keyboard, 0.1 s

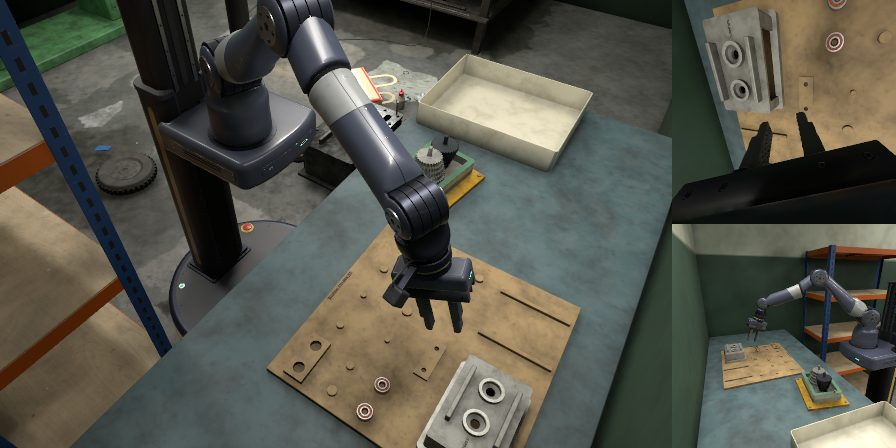R 172 674 417, 29 94 -20, -88 34 33, 34. Base. Camera 811, 0 73 68, 100 0 0

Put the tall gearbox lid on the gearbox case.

> d1 f4 s21 i1 e3 l1
